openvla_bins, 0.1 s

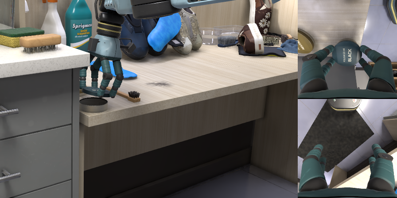R 495 -156 1202, -5 95 30, -100 -7 6, 112, tips 19 -66 131, 19 66 131, -19 66 131, -19 -66 131. L -127 -26 1197, -20 97 16, 65 26 -71, 59, tips 19 36 130, 19 -39 131, -19 -39 131, -19 37 131. Camera 1137, 5 -95 -30

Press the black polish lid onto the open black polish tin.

128 128 128 128 128 128 255 128 128 128 128 128 128 128 128 128 128 128 128 126 130 127 129 128 127 101 128 128 128 128 128 128 128 128 128 128 128 128
